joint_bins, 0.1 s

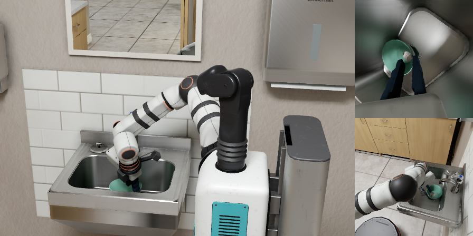R joints -35 122 96 -91 60 153, 360 -433 77, -2 -42 -91, -76 59 -25, 24. Torso joints 674. Camera 41 1059 967, 11 -91 -39, -99 -13 1

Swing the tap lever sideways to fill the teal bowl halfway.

142 127 131 129 139 112 77 128
